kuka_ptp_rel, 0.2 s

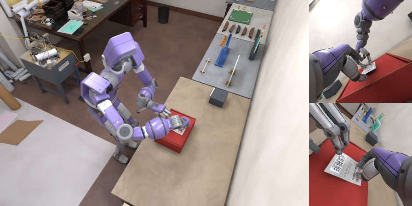R joints 98 31 -73 79 92 -61 -39, 581 -41 99, 9 0 -100, 21 98 2, 17, tips 16 33 123, 23 65 125, 6 66 126, -10 40 66. L joints 50 14 -67 126 -45 -85 60, 466 -38 131, 71 -3 -71, -71 2 -71, 48, tips 15 -15 124, 24 -78 126, 7 -78 125, -10 -40 66. Torso joints 439. Base. Camera 737 -795 1269, -28 57 -77, 90 44 1

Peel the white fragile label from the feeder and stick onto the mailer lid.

R: GRIP(18.4)
R: SET_thumb({thumb_x -0.3, thumb_y -2.1, thumb_z 1.3})
R: SET_index({index_x -0.5, index_y 1.1, index_z 0.4})
L: GRIP(48.0)
